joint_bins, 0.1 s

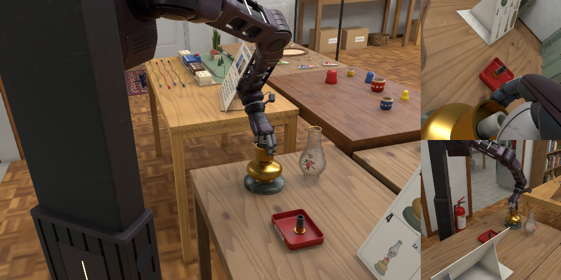R joints 69 25 -127 65 -89 78 2, 409 -243 132, 0 0 -100, -72 -69 0, 51, tips 10 7 104, 20 70 105, 6 71 105, -8 36 47, -19 35 42. Torso joints 859. Base. Camera -606 -555 684, 80 40 -44, 42 -90 -5

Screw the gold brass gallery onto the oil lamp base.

127 129 128 114 155 127 141 115 128 128 128 128 128 128 128 128 128 128 128 128 128 128 128 127 128 128 128
